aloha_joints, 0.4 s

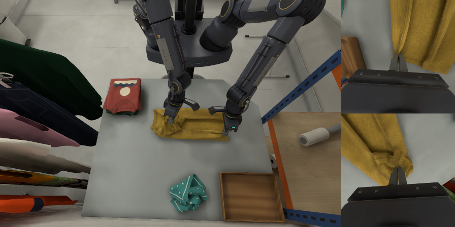R joints -32 51 -16 100 -42 30 -12, 515 -83 71, 28 -14 -95, 88 -36 32, 3. L joints 2 50 6 99 -67 25 -36, 557 167 36, 33 -2 -94, -94 6 -34, 3. Torso joints 535. Base. Camera 829 -65 817, -42 -3 -91, -3 100 -2
[0.042, 0.868, 0.110, 1.727, -1.162, 0.441, -0.635, 0.03, -0.555, 0.894, -0.286, 1.754, -0.726, 0.524, -0.207, 0.03, 0.535, 0.000, 0.000, 0.000]

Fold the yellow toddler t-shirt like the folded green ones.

[-0.113, 0.865, -0.120, 1.831, -1.448, 0.231, -0.257, 0.00, -0.715, 0.972, -0.430, 1.844, -0.740, 0.410, 0.076, 0.00, 0.535, 0.000, 0.000, 0.000]
